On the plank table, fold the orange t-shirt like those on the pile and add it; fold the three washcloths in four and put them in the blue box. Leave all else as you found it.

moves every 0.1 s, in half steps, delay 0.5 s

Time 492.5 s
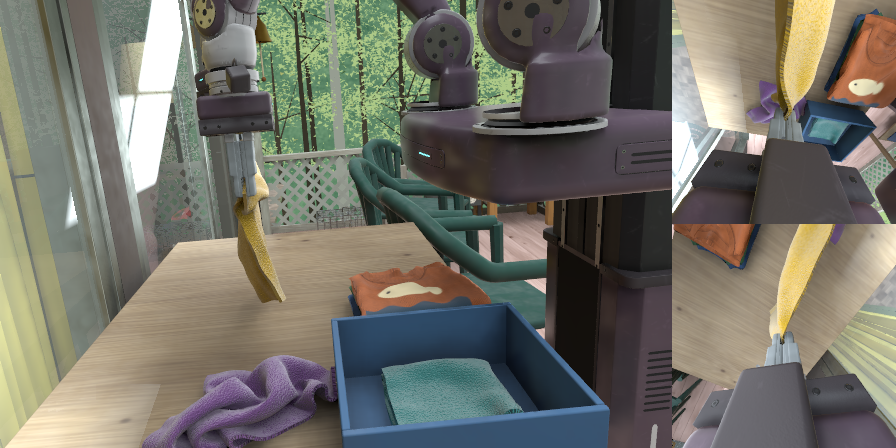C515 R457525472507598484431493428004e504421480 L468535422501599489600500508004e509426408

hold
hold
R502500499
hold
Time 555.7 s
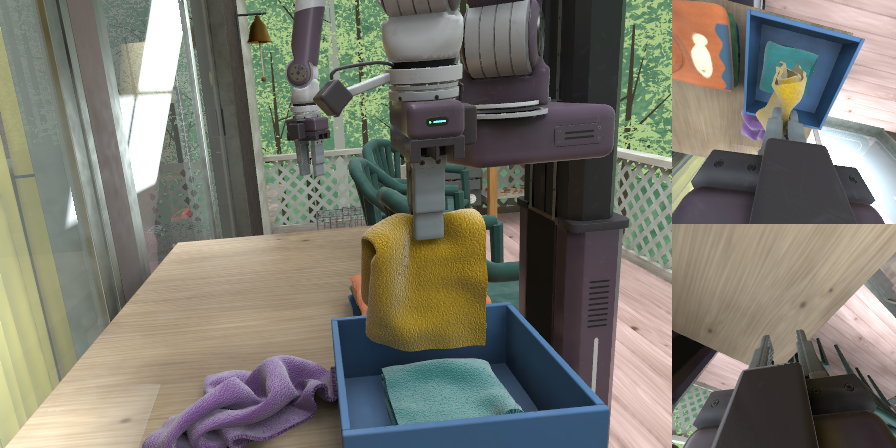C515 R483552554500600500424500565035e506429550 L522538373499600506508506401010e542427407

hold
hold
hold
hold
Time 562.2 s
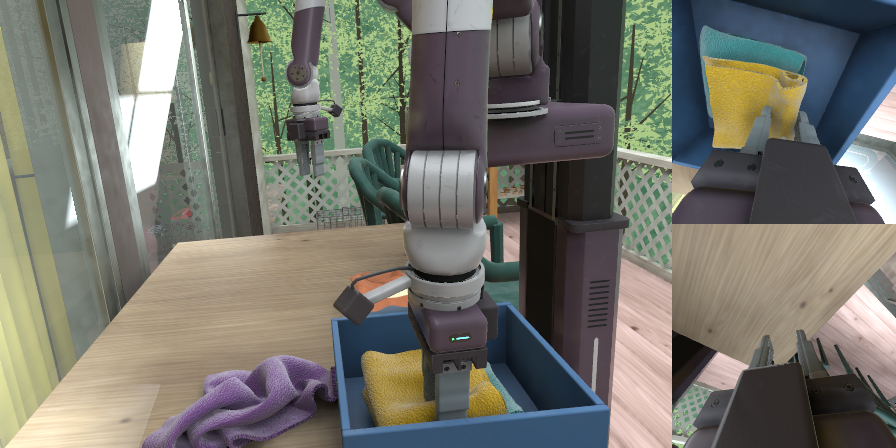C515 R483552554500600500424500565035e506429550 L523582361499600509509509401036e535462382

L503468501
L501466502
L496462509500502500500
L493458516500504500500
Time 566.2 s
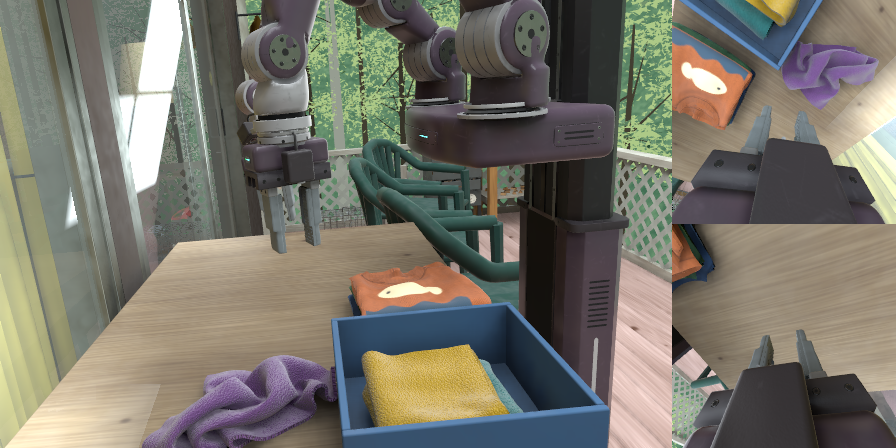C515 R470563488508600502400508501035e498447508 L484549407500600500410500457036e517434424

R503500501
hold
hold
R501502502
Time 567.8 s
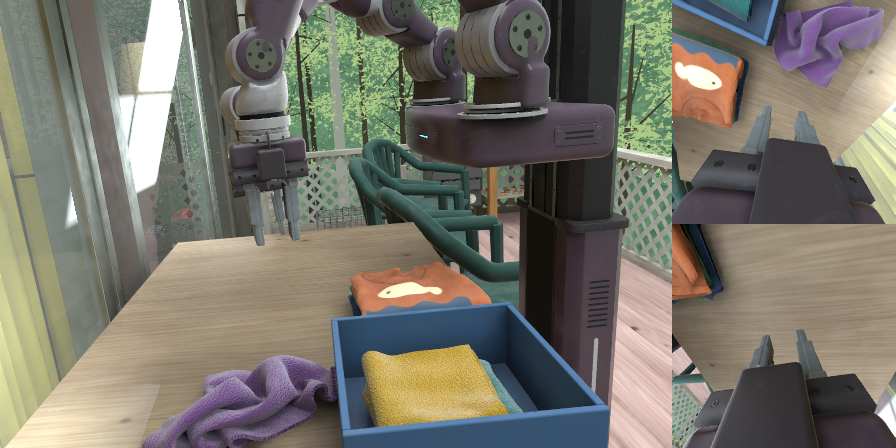C515 R467565475509600501401509487035e498454500 L478549415500600500403500475036e514434428

L500502500 B514560500
B514561500
B513558500
B512552500
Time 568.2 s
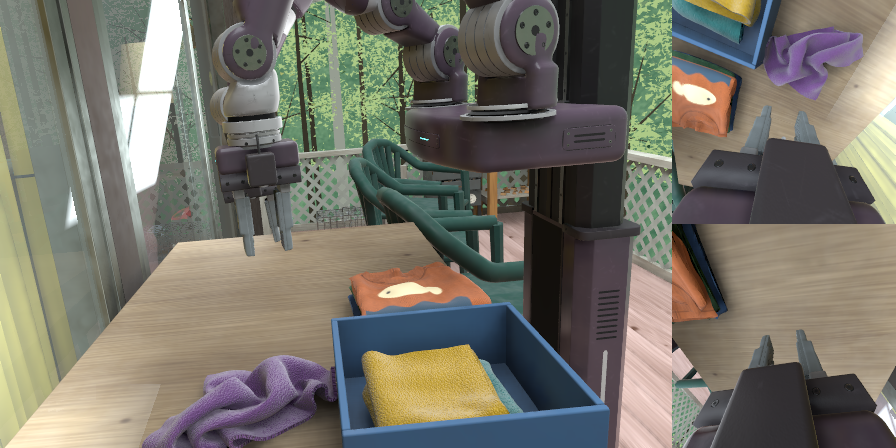C515 R465565461509600501401509487035e496454486 L476549401500600500403500475036e512434414

B510545500
B507534500
B505523500
B503511500
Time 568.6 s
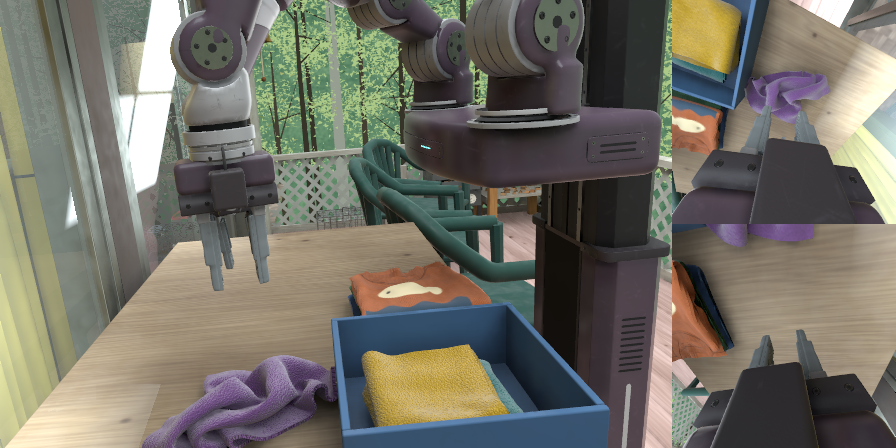C515 R461565434509600501401509487035e492454459 L472549374500600500403500475036e508434388

R500500504500500500500
hold
hold
hold
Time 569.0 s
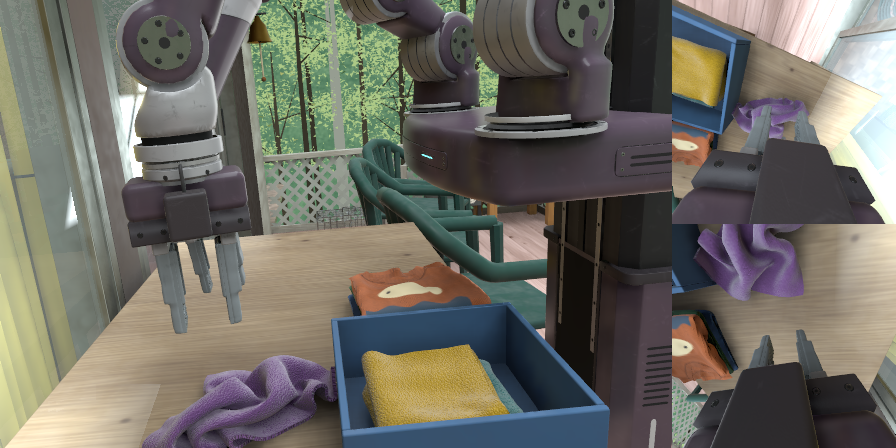C515 R458565413509600502401509487035e489454440 L469550353500600500403500475036e505434368

hold
hold
hold
R498516492
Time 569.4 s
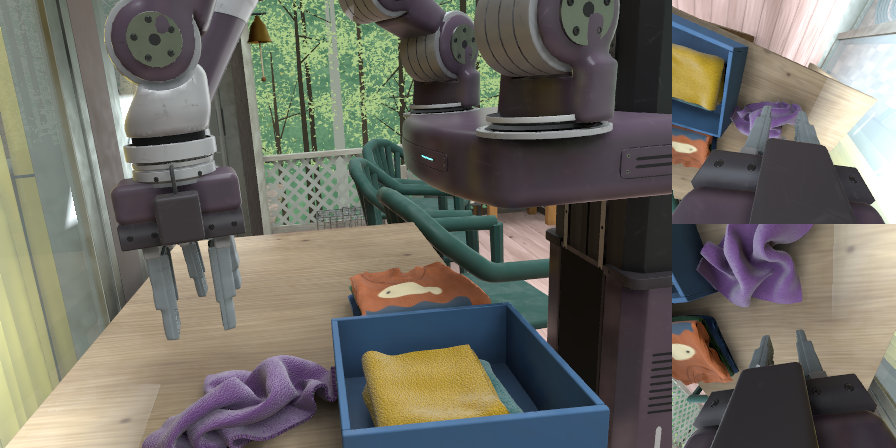C515 R458565412509600501401509487035e489454437 L469549352500600500403500475036e505434365

R495532480
R493538476
R493538476
R493536476
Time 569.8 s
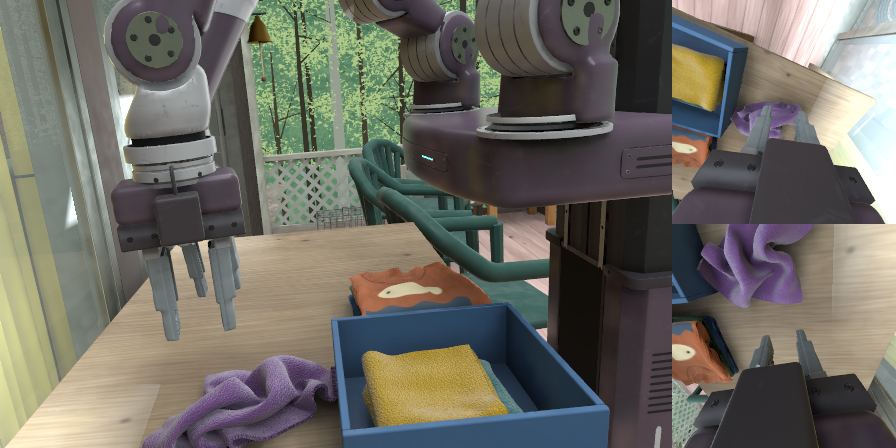C515 R458565411509600502401509487035e489454437 L469549351500600500403500475036e505434365

R493536476
R493536476
R494536478
R497522488
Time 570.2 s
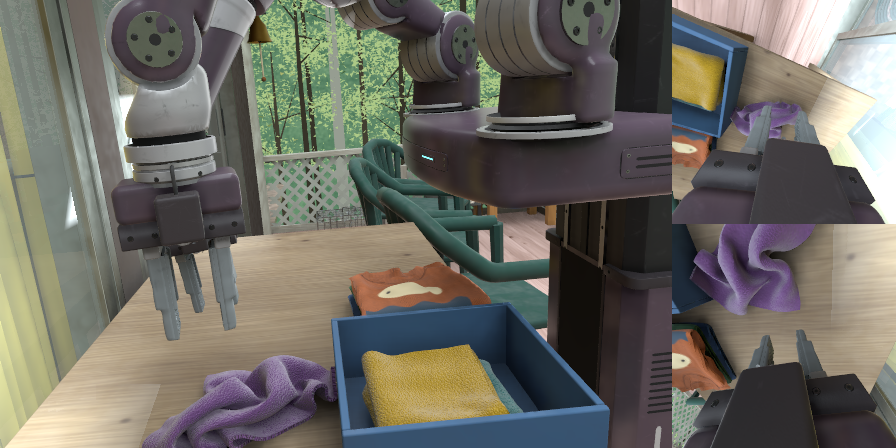C515 R457570408509600502401509487035e487460434 L469549351500600500403500475036e505434365

R500508496
hold
R501500502498500501500
hold
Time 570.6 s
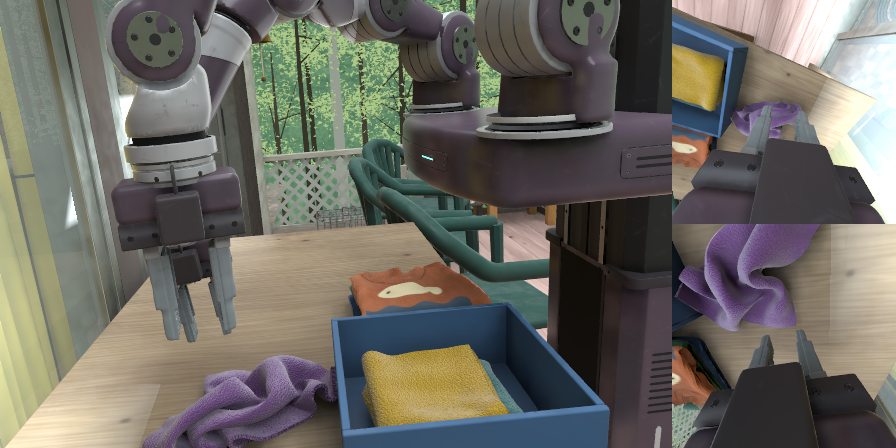C515 R455578402509600502401509487035e486470431 L469549351500600500403500475036e505434365

hold
R500512504
R499524506500502500500
R499528506
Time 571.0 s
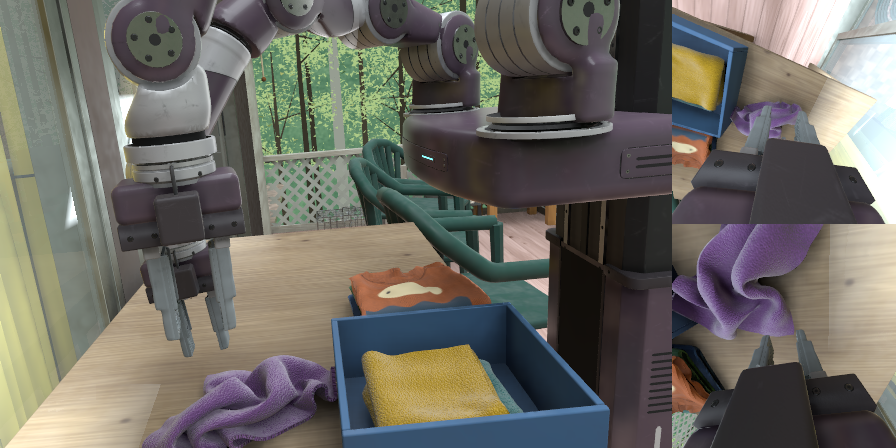C515 R454581401509600502401509487035e486473430 L469549351500600500403500475036e505434365

R497526507501502502500
R499524506
R501520502
R503518501
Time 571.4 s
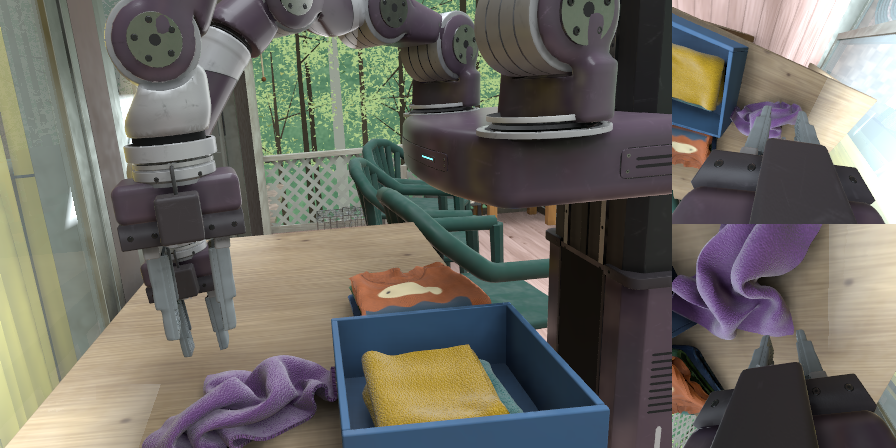C515 R454582401509600501401509487035e486473430 L469549351500600500403500475036e505434365

R501516502
R501516502
R501516502
R503512501
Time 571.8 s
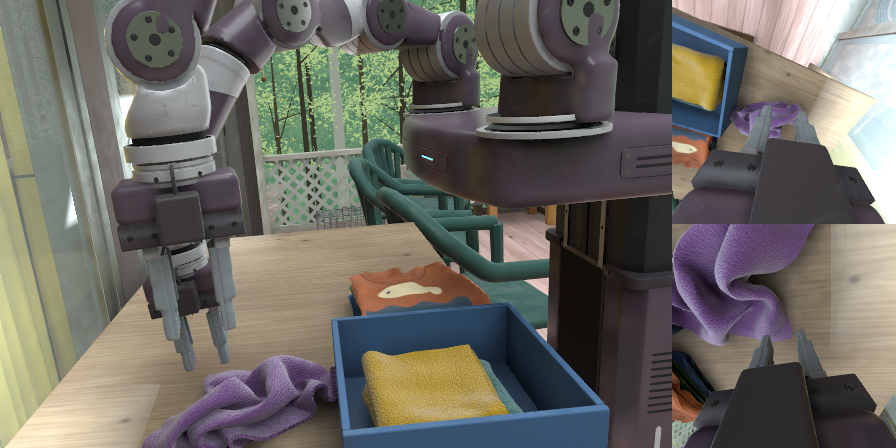C515 R453587402509600502401509488035e485478430 L469549351500600500403500475036e505434365

hold
hold
hold
hold
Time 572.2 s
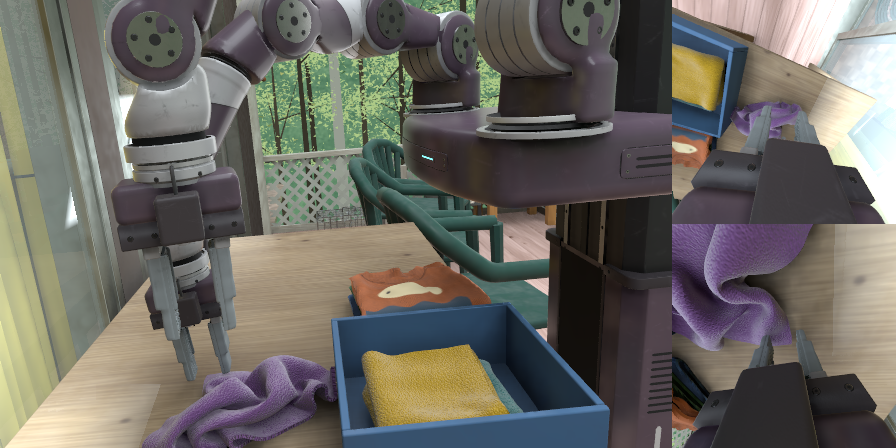C515 R453591402508600502401509488035e484481430 L469549351500600500403500475036e505434365

R501504502
R501506502
R501506502
R501506502
R503506501
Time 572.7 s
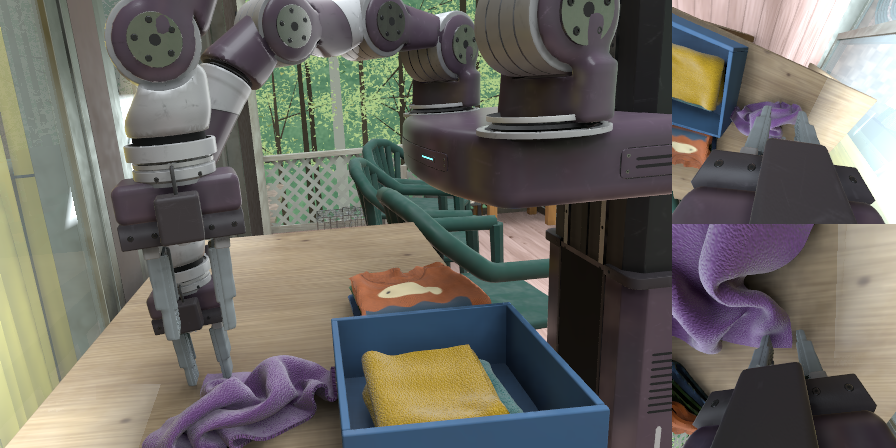C515 R453592402508600502401508488035e484482429 L469549351500600500403500475036e505434365

R503506501
R501506502
R501506502500500500496
R503504501
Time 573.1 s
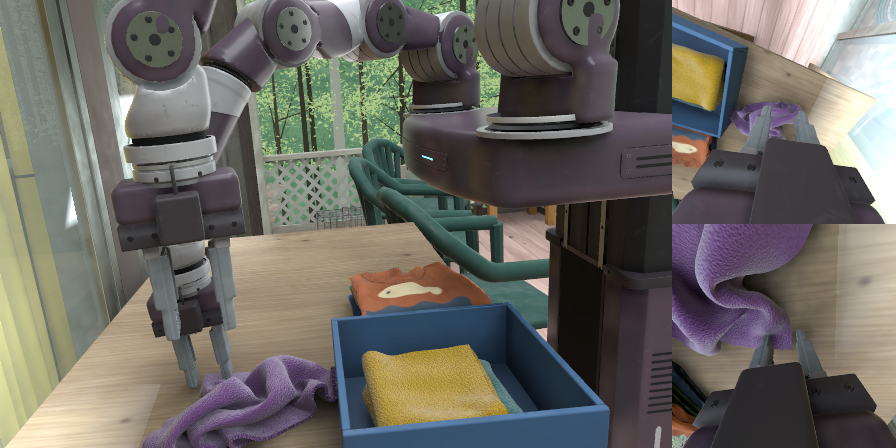C515 R453593402508600502401508488035e484483429 L469549351500600500403500475036e505434365

R504506500500500500494
R507506500
R507504500500500500496
hold
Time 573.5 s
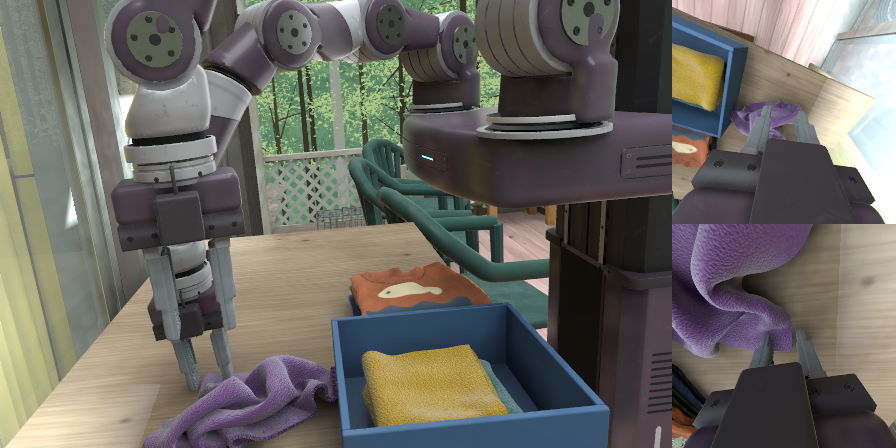C515 R453594402508600502401509488034e484484429 L469549351500600500403500475036e505434365

R506506501498500501495
R508506502
R507506503500500500496
R507506503
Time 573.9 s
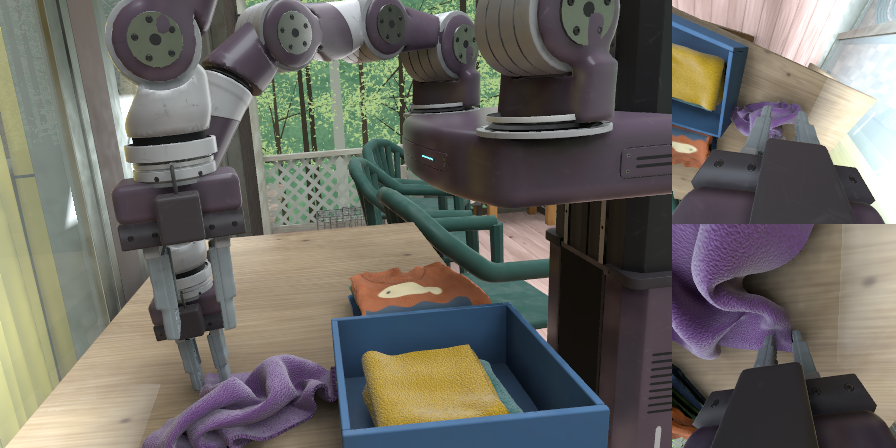C515 R454594402508600502401509488021e484484429 L469549351500600500403500475036e505434365

R506506501500500500496
R508504502
R506506501500500500497
R506506501
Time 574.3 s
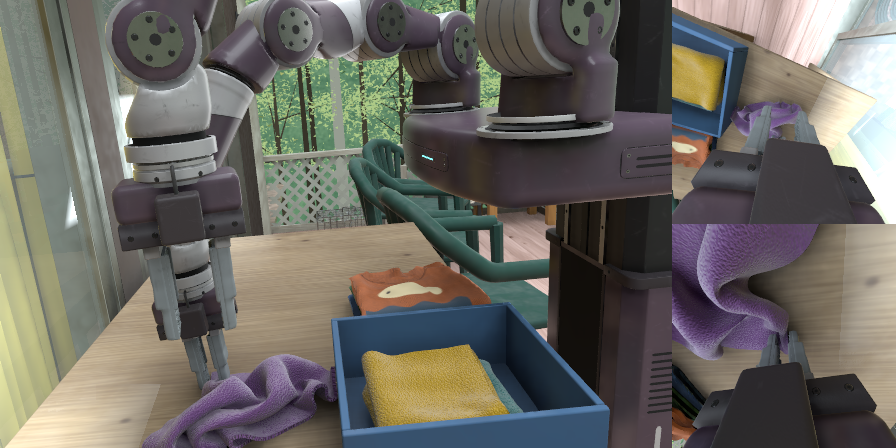C515 R455594402508600501401508488013e484483429 L469549351500600500403500475036e505434365

R507506500
R508506502
hold
R506504501500500500490
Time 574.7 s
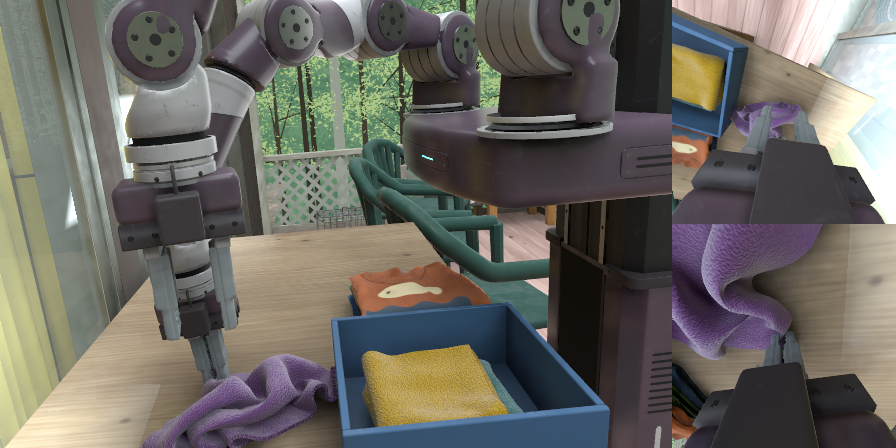C515 R455594402508600501401508488005e485483429 L469549351500600500403500475036e505434365

hold
R504506502
hold
hold
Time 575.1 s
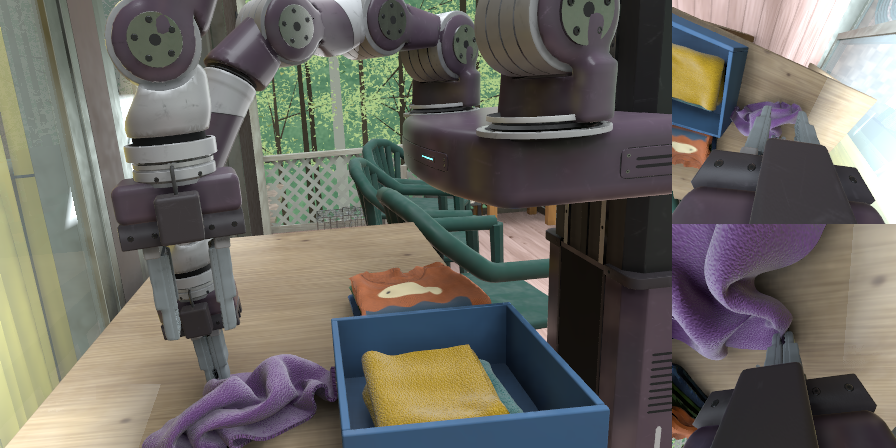C515 R456594402508600501401508488005e485483429 L469549351500600500403500475036e505434365

R502498503
R501490506
R502486508
R502484511
R504486521500502500500 L497502511500502500500
R504490533498506501500 L493504519
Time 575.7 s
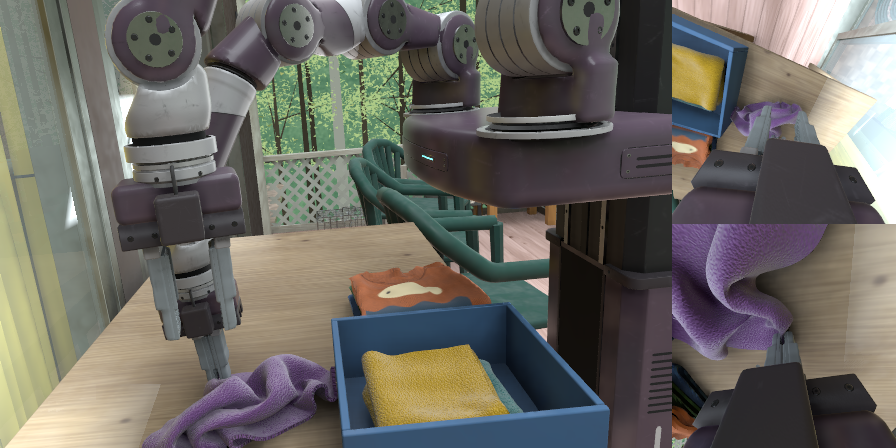C515 R456594402508600501401509488004e485482429 L469549351500600500403500475036e505434365

R504492540498506501500 L490504522500504500500
R505492542497506499500 L490502522
R505492542497506499500 L490502522500504500500
R506494541498506501500 L490504522
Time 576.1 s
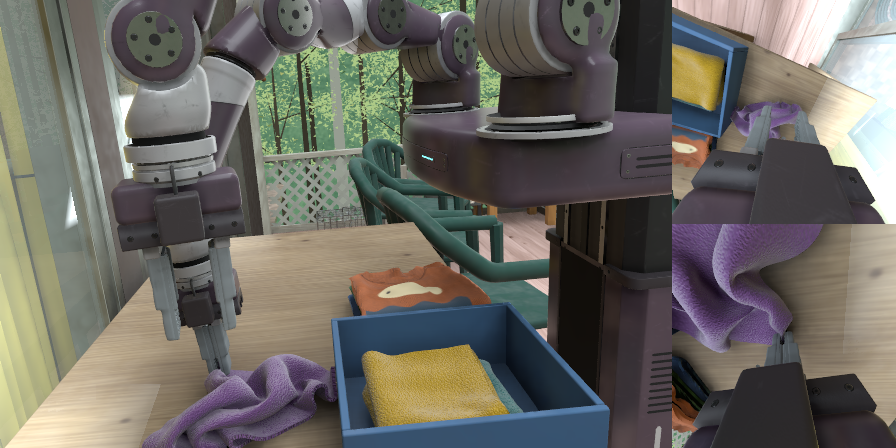C515 R457591404508600501401508489004e485479430 L469549351500600500403500475036e505434365

R506494541498506501500 L490504522501504502500
R505492542498506501500 L490504522
R504492540497506499500 L490504522500504500500
R506494541497506499500 L491502524500504500500
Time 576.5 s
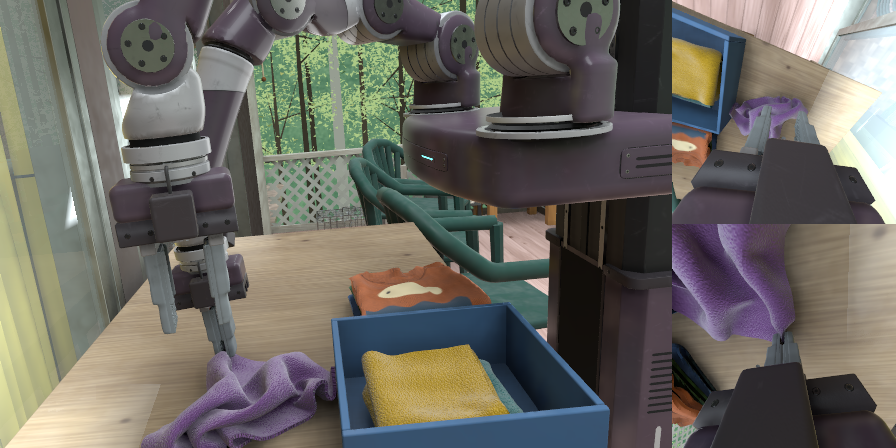C515 R457589412508600498401508493004e483473434 L466550356501600500403501477036e503435367

R506496541 L492502529
R505498542 L494504532499502503500
R505500542500502500500 L493506535498504501500
R502500541 L493504535500504500500
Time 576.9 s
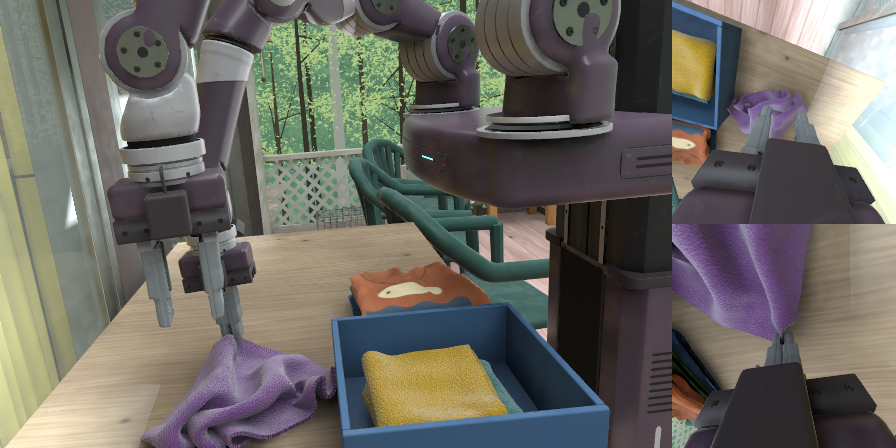C515 R458587421507600496400507497004e482469439 L464550361500600500402500480036e502436370

R505500542 L493504535
R505500542500502500500 L494506536501504502500
R505500542500504500500 L494506536
R504500540 L494504536500502500500
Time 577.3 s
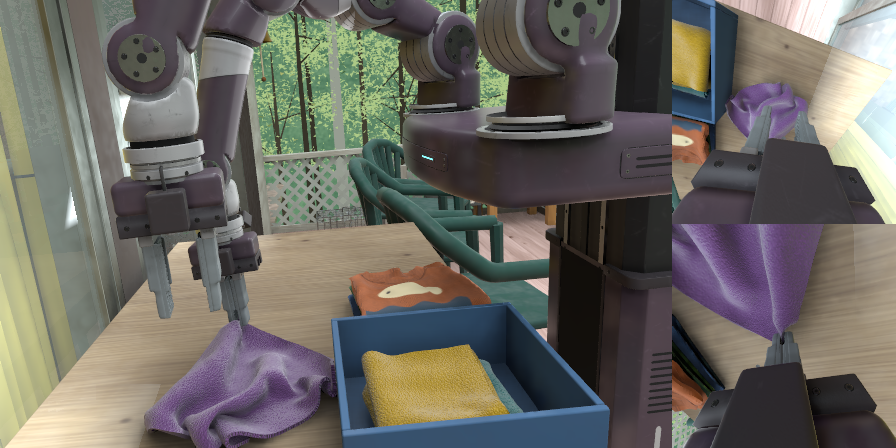C515 R459586430508600495400508499004e480465445 L462551367500600500402500482036e500436374

R504500540 L493504535502504499500
R505500542500502500500 L495506534
R505500542 L493506535500502500500
R505500542 L493504535500504500500
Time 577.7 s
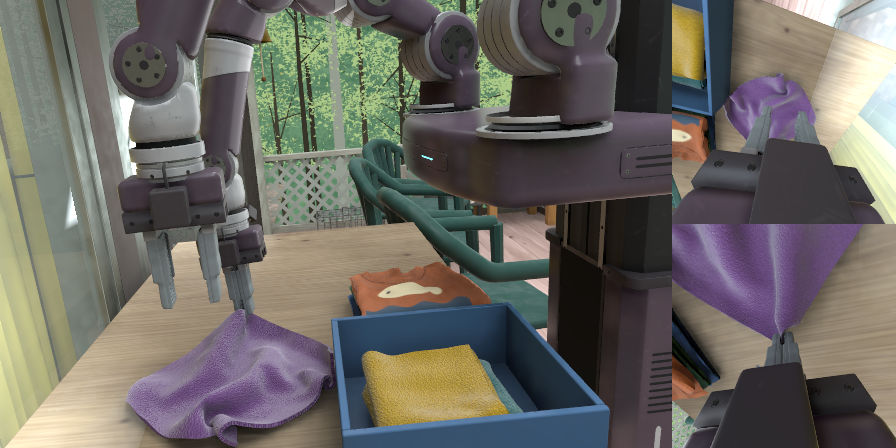C515 R459586439508600494400508500004e479464451 L460552375500600500401500485036e499437378

R506500541502502499500 L493504535
R505500539500504500500 L493504535501502502500
R504500540 L493504535501504502500
R505500542 L493504535
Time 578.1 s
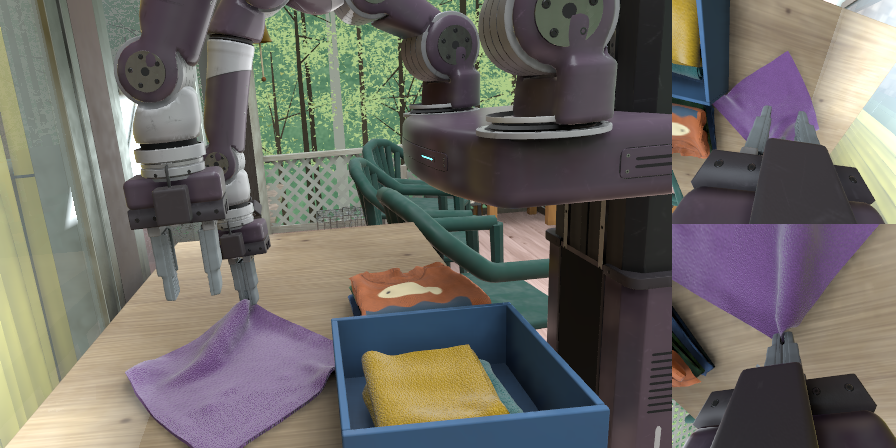C515 R460586448507600494400508501004e477462457 L458553382500600500401500487036e497438383

R505500542500502500500 L494506536500502500500
R504500537 L496506531500502500500
R505500523 L498504520
hold
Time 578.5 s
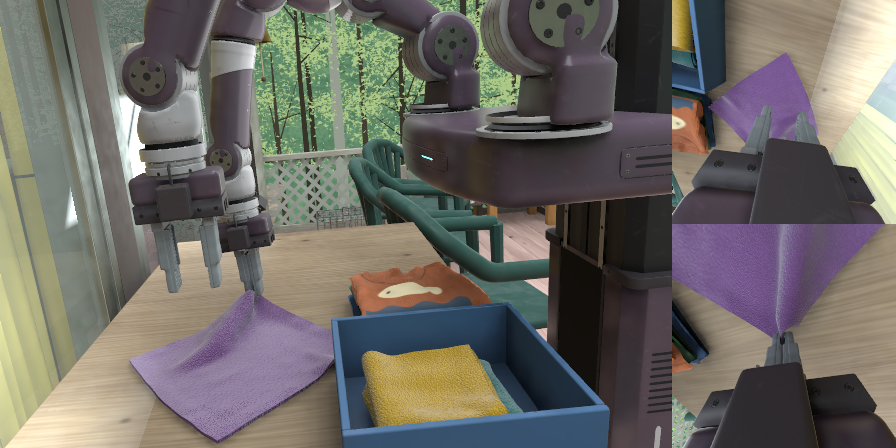C515 R460585457508599493400508503004e477462464 L456554390500600500401500489036e496440387

hold
L502500499
hold
R501502502500502500500 L499502498500504500500
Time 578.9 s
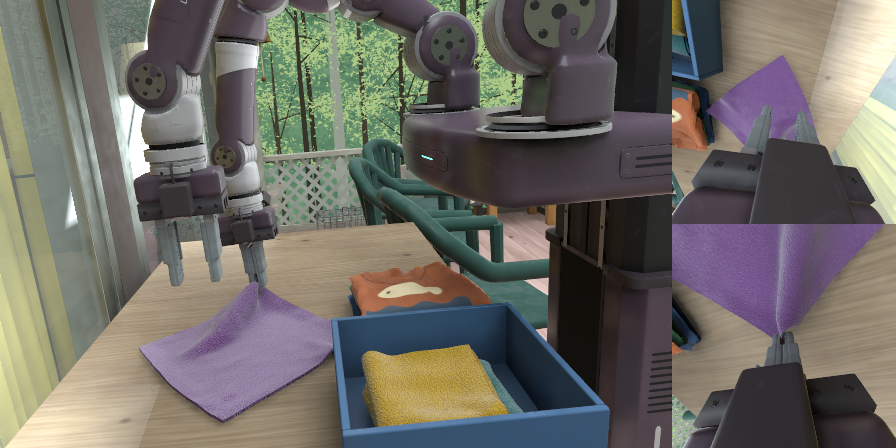C515 R461585465508599493400508503004e476461471 L455554397500600500400500491036e495441392

L491510485500514500500
L479518473499524498500
L472524466499530498500
L472524466499532498500
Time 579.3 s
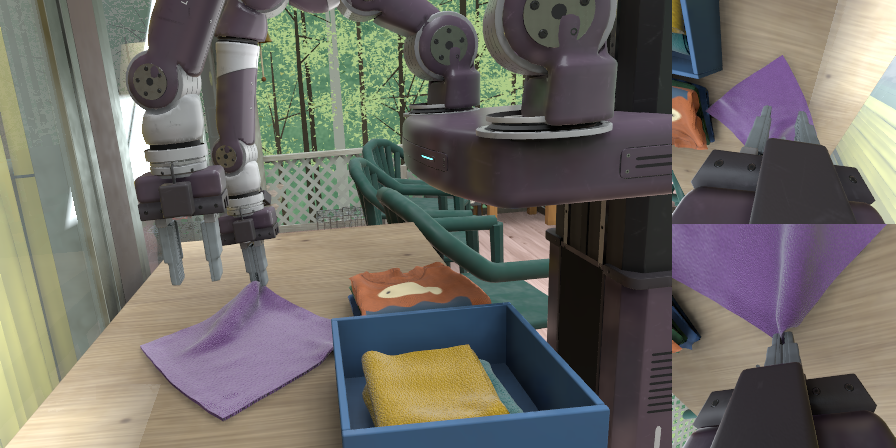C515 R461585465508599493400508503004e476461472 L455554398500600500400500491036e495441392

R502500499 L472522466498532501500
L472522466498532501500
L473522467499532498500
L473524467499532498500
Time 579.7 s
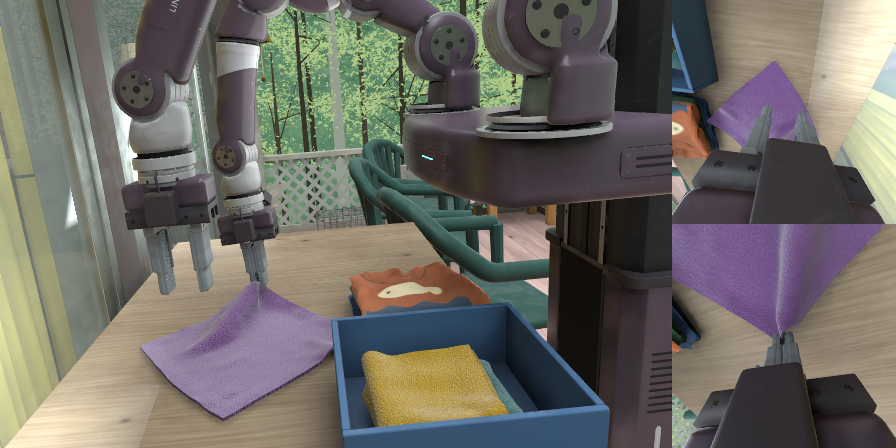C515 R461585466508599493400508504004e476461472 L451557394501600499400501504036e493444391

L472524466498532501500
L472522466498530501500
L473522467498530501500
L473522467498532501500
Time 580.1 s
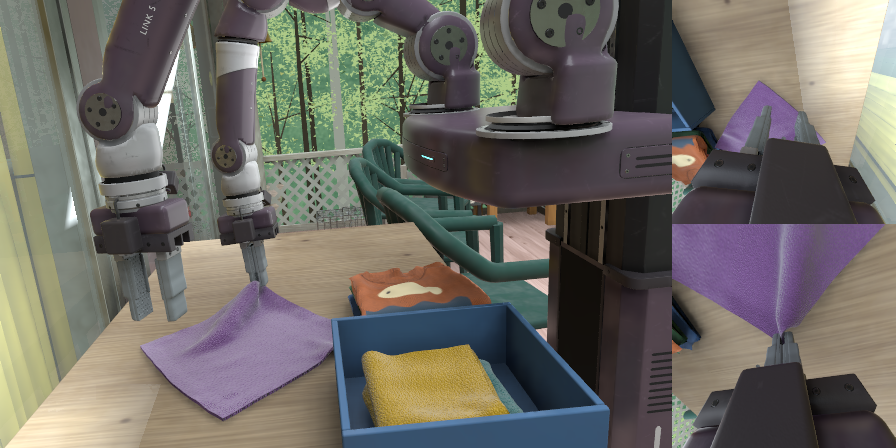C515 R461585466508599493400508504004e476461472 L445562386502600498404502528036e488450386

L472522466497532499500
L476522468499528498500
L486514481500518500500
L496504493
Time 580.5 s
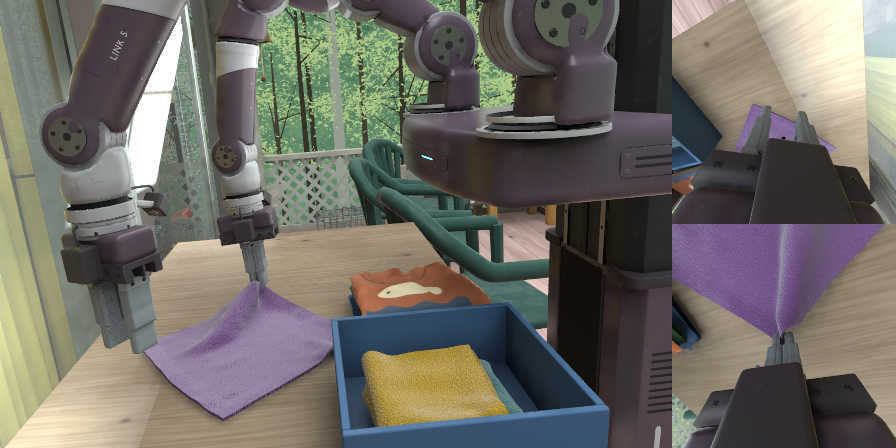C515 R461585466508599493400508504004e476461472 L438567379502600497414504550036e484457382

hold
hold
hold
hold
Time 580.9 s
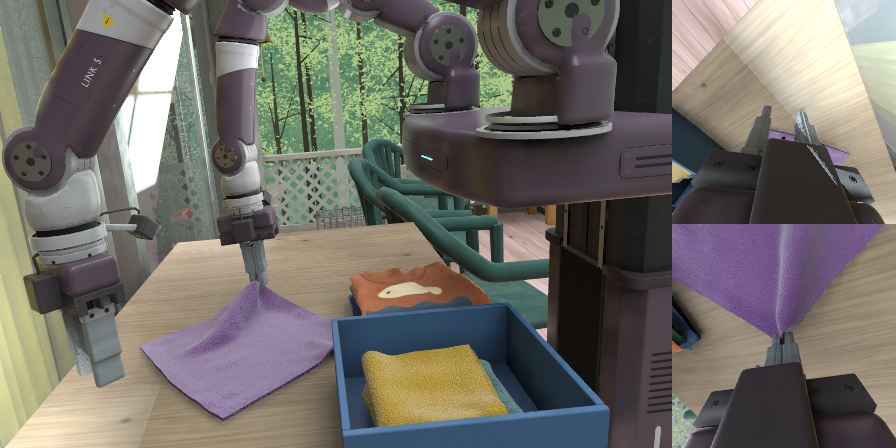C515 R461585466508599493400508504004e476461472 L432571372503600496427505568036e480465379

R502502499
R502502496 B500499500
R501500494 B500497500
R503500493 B500496500
R504502491 B500495500
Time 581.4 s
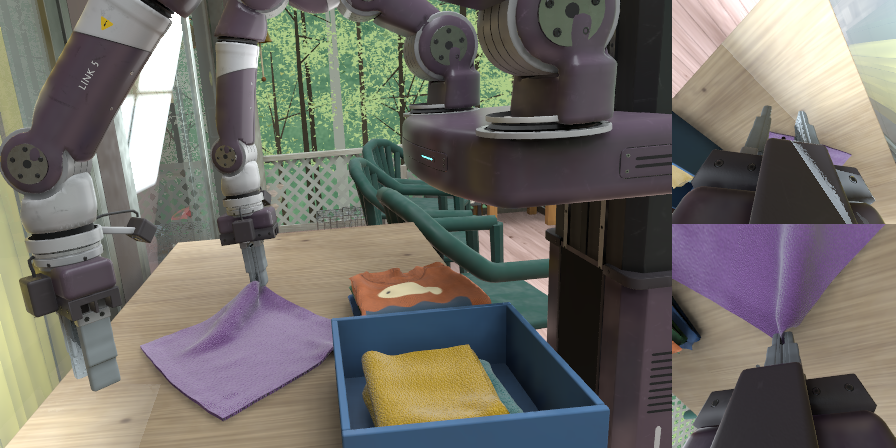C515 R461585466508599493400508504004e476461472 L432571372502600495428505569036e480466378

R504502488 B500494500
R503500486 B501493500
R503500486 B501492500
R504500483 B500491500
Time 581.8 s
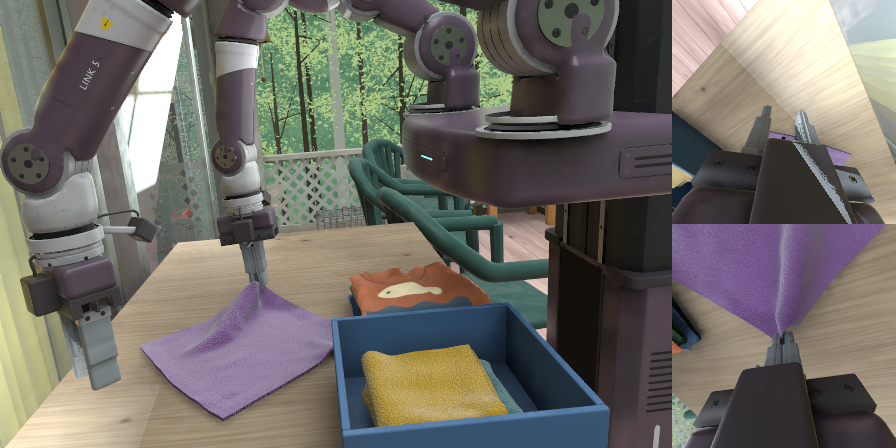C515 R461585465508599493400508504004e476461472 L432571372502600495428505569036e480466379

R505502481 B500490500
R505500478 B501489500
R502500477 B501489500
R504502476 B500488500
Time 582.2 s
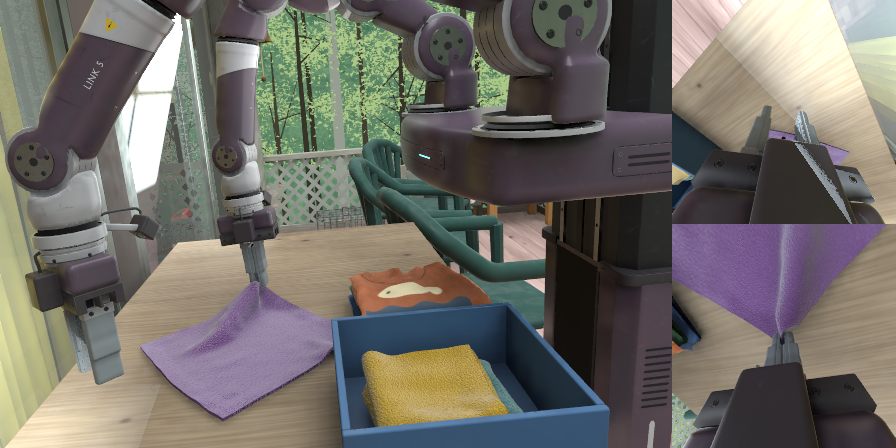C515 R461585465508599493400508504004e476461472 L432571375502600495428505569036e480466381

R506502475 B500487500
R507500472 B501486500
R504500472 B501485500
R505502471 B501485500
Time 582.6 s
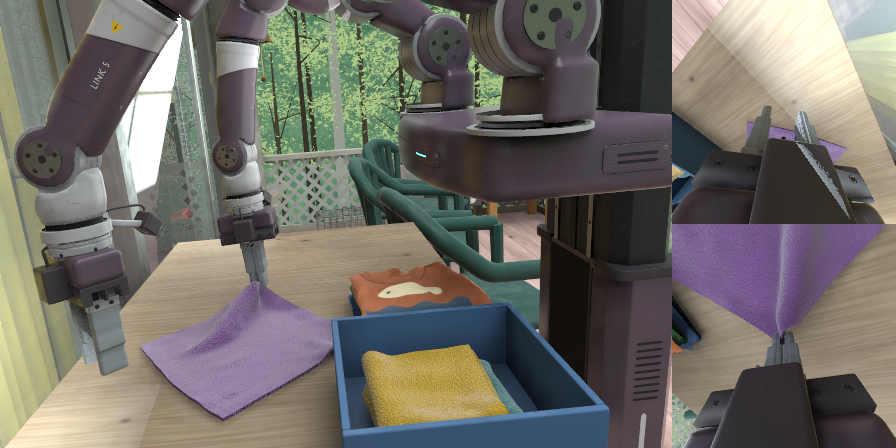C515 R461585465508600494400508504004e476461473 L431571380502600495428505569036e479466386

R507502470 B501484500
R507500470 B500484500
R504500469 B500484500
R505500466 B501483500
